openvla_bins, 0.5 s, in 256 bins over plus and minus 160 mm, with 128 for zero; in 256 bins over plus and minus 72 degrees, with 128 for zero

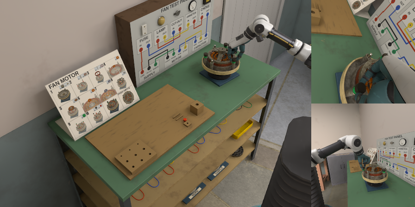R 412 -235 1641, 5 74 67, -100 -1 8, 6, tips 14 32 124, 16 64 125, 7 44 65, -10 41 58, -21 41 53. Base. Camera 1098, -4 -74 -67

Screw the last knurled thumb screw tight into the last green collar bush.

128 128 128 131 184 179 0 128 128 128 128 128 128 128 129 127 128 129 127 128 128 128 128 128 128
